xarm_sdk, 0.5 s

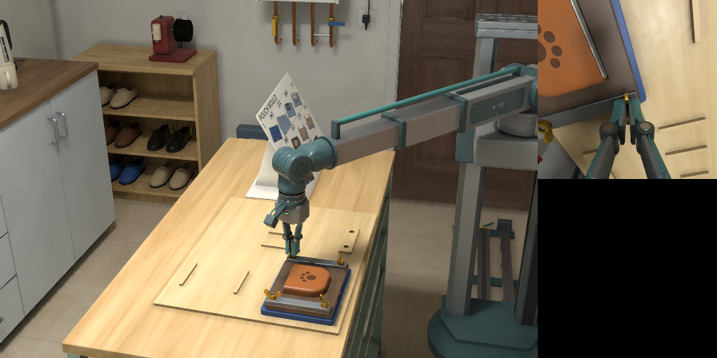R 672 -557 70, 0 1 -100, -30 -95 -1, 3. Base. Camera 2163 -218 996, -87 -23 -43, -25 97 -2
arm.set_servo_cartesian([671.8, -556.7, 69.9, -179.6, 0.0, -17.3])
arm.set_gripper_position(28)
base.move(0.0, 0.0, 0.0)

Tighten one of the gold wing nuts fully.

arm.set_servo_cartesian([671.9, -556.6, 69.9, -179.6, 0.0, -17.3])
arm.set_gripper_position(215)
base.move(0.1, 0.0, 0.0)
